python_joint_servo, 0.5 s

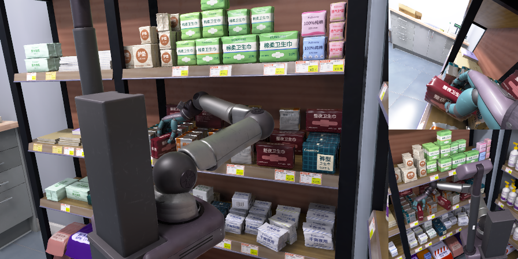R joints 1 80 95 78 -42 59 -32, 373 469 963, -32 16 -93, -23 94 24, 34, tips 15 21 125, 21 71 126, 4 70 126, -13 70 122, -28 73 110. Torso joints 607. Base. Camera -391 -607 1330, 64 73 -25, 74 -67 -7
arm.servo_j([0.023, 1.396, 1.659, 1.364, -0.738, 1.023, -0.554])
arm.gripper.move(0.034)
arm.move_thumb(0.015, 0.021, 0.125)
arm.move_index(0.021, 0.071, 0.126)
arm.move_middle(0.004, 0.070, 0.126)
arm.move_ring(-0.013, 0.070, 0.122)
arm.move_little(-0.028, 0.073, 0.110)
torso.move(0.607)
base.move(0.000, 0.000, 0.000)

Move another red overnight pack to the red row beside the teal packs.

arm.servo_j([0.022, 1.389, 1.662, 1.360, -0.735, 1.029, -0.551])
arm.gripper.move(0.010)
arm.move_thumb(0.016, 0.035, 0.122)
arm.move_index(0.021, 0.065, 0.125)
arm.move_middle(0.004, 0.066, 0.124)
arm.move_ring(-0.013, 0.064, 0.122)
arm.move_little(-0.028, 0.066, 0.110)
